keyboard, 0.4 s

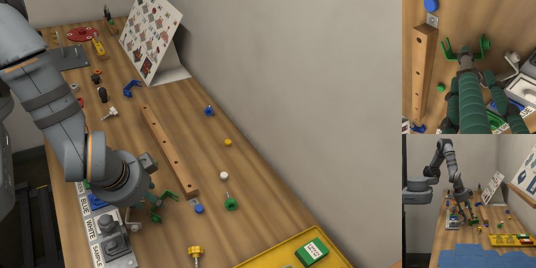R -100 612 414, 21 91 36, 3 37 -93, 50. Base. Camera 672, 3 69 73, 100 -4 0

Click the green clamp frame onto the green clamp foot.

> d7 f27 w10 x30
